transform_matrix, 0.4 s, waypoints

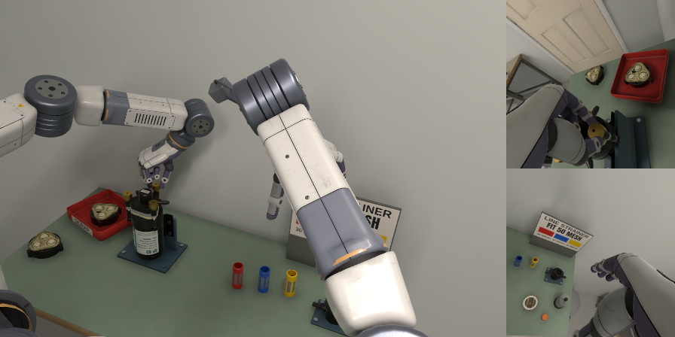R 514 -217 473, 0 0 -100, 100 0 0, 96, tips 15 -12 123, 21 106 124, 4 106 125, -13 107 122, -28 104 102. L 620 284 208, 0 0 -100, 73 -68 0, 5, tips 15 -32 124, 17 -62 125, 6 -43 68, -10 -40 61, -21 -40 56. Camera 13 -544 875, 66 55 -52, 67 -74 6
right matrix: -0.001 1.000 0.000 0.514 1.000 0.001 -0.001 -0.217 -0.001 0.000 -1.000 0.473; gripper: 0.096; thumb: 0.015 -0.012 0.123; index: 0.021 0.106 0.124; middle: 0.004 0.106 0.125; ring: -0.013 0.107 0.122; little: -0.028 0.104 0.102
left matrix: 0.681 0.733 -0.004 0.620 0.733 -0.681 -0.002 0.284 -0.005 -0.002 -1.000 0.208; gripper: 0.005; thumb: 0.015 -0.032 0.124; index: 0.017 -0.062 0.125; middle: 0.006 -0.043 0.068; ring: -0.010 -0.040 0.061; little: -0.021 -0.040 0.056

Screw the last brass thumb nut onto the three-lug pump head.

right matrix: -0.001 1.000 0.000 0.513 1.000 0.001 -0.001 -0.216 -0.001 0.000 -1.000 0.474
left matrix: 0.962 0.272 0.003 0.620 0.272 -0.962 -0.001 0.286 0.003 0.002 -1.000 0.208; gripper: 0.000; thumb: 0.018 -0.053 0.117; index: 0.018 -0.044 0.118; middle: 0.006 -0.043 0.065; ring: -0.010 -0.041 0.058; little: -0.021 -0.041 0.052
